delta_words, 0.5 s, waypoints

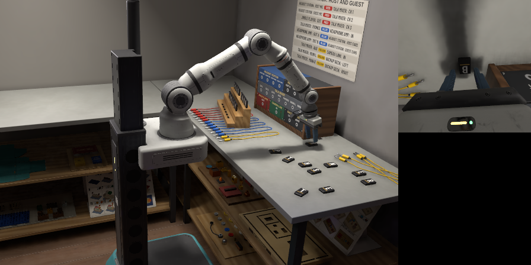R 565 755 1841, 22 97 10, -39 -1 92, 44. Base. Camera 796, 1 38 93, 100 -3 0

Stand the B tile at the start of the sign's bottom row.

R right 2 down 28 away 2 cw 2 B500500500
